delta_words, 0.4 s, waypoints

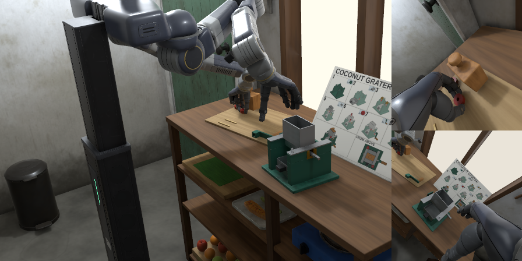R 174 561 1306, -1 100 0, 76 0 65, 96, tips 15 -12 123, 21 106 124, 4 106 125, -13 107 122, -28 104 102. L 124 840 2001, 1 100 0, 39 0 -92, 21, tips 16 -28 124, 24 -65 125, 6 -64 126, -10 -40 62, -21 -40 56. Base. Camera 870, -4 42 91, 99 10 0

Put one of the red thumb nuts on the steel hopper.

R right 0 L right 1 up 12 near 1 cw 1 close 15t500490497i499505499m500507497r500499496l500500497 B500500500
